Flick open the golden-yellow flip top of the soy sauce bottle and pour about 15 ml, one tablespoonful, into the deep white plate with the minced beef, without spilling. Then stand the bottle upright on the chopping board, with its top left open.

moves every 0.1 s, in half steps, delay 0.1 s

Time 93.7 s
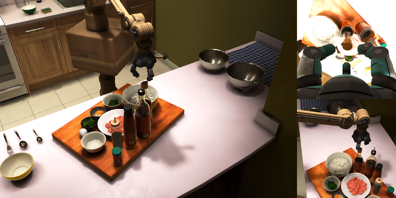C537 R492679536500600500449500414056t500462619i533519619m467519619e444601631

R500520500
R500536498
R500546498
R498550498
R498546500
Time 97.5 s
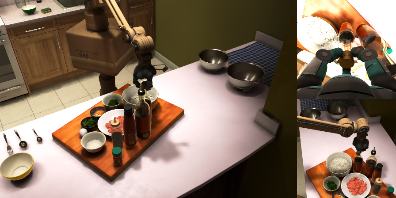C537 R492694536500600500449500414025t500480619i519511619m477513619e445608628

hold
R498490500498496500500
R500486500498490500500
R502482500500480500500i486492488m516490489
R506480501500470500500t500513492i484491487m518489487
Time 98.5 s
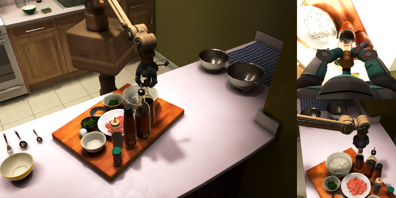C537 R495691536500600500480500402024t500480619i518511619m477513619e447608628

R515492506498462500500
R515492508498462500500
R517492507500462500500
R518492509500462500500
R518494509500462500500t499515490i482491484m520487484
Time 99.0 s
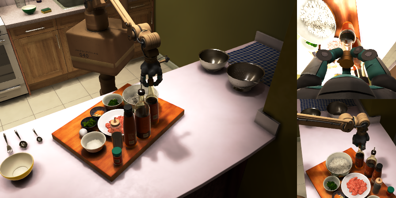C537 R500691537500600500515500401024t500480619i518511619m477513619e449609629

R516494511500462500500t499515490i482491484m520487484
R516492513500462500500t499515490i482491484m520487483
R517492515500462500500t499515490i482491485m520487484
R517494515500462498500t499515490i482491485m520487484
R517494517500464498500t499514490i482491484m520487483
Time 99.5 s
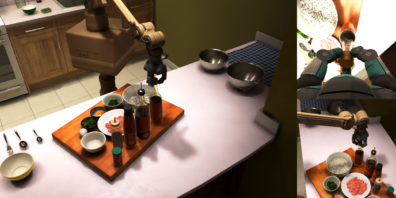C537 R505691540500600500548500412024t500480619i518511619m477513619e451610630

R517494519500464500500t499514490i482491484m520487483
R517494519498462500500t499514490i482491484m520487483
R517494519498462500500t499514490i482491484m520487483
R516494520500462500500t499514491i482491485m520487484
R516494520500462500500t499514491i482491485m520487484
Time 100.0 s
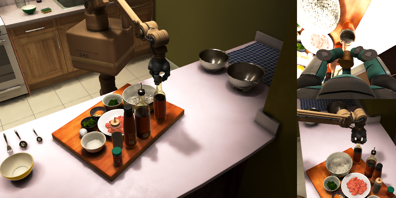C537 R509691544500600499574500433024t500480619i518511619m477513619e453608632

R517494517500462500500t499514491i482491485m520486484
R517494519500462500500t499514490i482491484m520486483
R517494519500462500500t499514490i482491484m520486483
R517494519500462500500t499514490i482491484m520486483
R517494519500462500500t499514490i482492484m520486483
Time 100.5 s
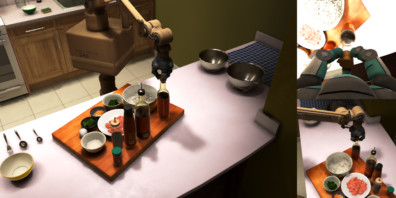C537 R514691548500600500593500462024t500480619i518511619m477513619e455607634

R517494519500462500500t499514491i482492485m520486483
R517494517500462500500t499514491i482492485m520486483
R517494517500464498500t499514491i482492485m520486483
R517496519500464498500t499514491i482492485m520486483
R516494520500462500500t499514491i482492485m520486483
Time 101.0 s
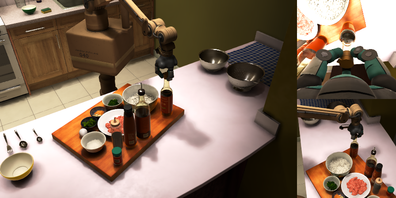C537 R519691553500600500600500496024t500480619i518511619m477513619e457606636

R516494520500462500500t499514491i482492485m520486483
R517494519500462500500t499514491i482492485m520486483
R517496519500462500500t499514490i482492485m520486482
R517496517500464500500t498514490i482492485m520486482
R513498514500470500500t498514490i482492485m520486482
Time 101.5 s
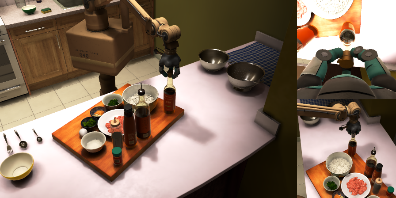C537 R524691557500600500595500530024t500480619i518511619m477513619e459605638

R508502511500476500500t498514491i482492485m520486483
R503506508500484500500t498514491i482492485m520486483
R503506504500490500500t498514491i482492485m520486483
R500502502t498514491i482492486m520486483
Rt498514491i482492486m520486483
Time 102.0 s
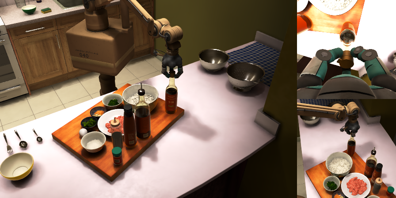C537 R526694559500600500588500548024t500480619i518511619m477513619e461606639

Rt498514491i482492486m520486483
Rt498514490i482492485m520486482
Rt498514490i482492485m520486482
Rt498514490i482492485m520486482
R498494502t498514491i482492485m520486482
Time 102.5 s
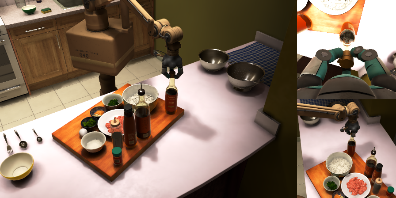C537 R526694559500600500588500548024t500480619i519511619m477513619e461607638

Rt498514491i482492485m520486482
R499494504t498514491i482492485m520486483
Rt498514491i482492485m520486482
R498494502t498514491i482492485m520486482
Rt498514491i482492486m520486483
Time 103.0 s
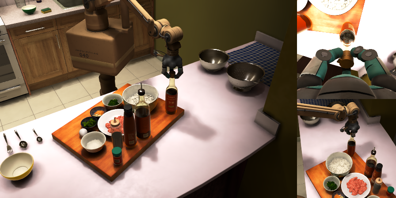C537 R526694560500600500588500548024t500480619i519511619m477513619e461606639

Rt498512493i485494489m517487487
R498496502t498510494i487496491m514489489
R498498502499500504500t498509495i489497492m513489490
R500496502494500511500t498508496i490497494m512490491
R502496502489500518500t499507496i491498494m511490492
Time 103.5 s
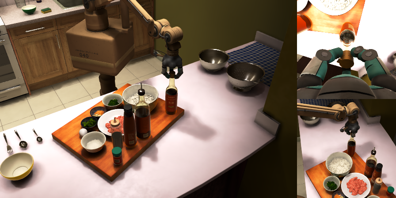C537 R526694560499600499588501548025t500480619i519511619m477513619e461607639

R503496504487500520500t499507496i491498495m510491493
R500496502489500520500t499507496i492498495m509491493
R500496502489500520500t499507496i492498496m509491494
R498496500492500515500t499507496i492499496m509491494
Rt499507496i492499496m508492494
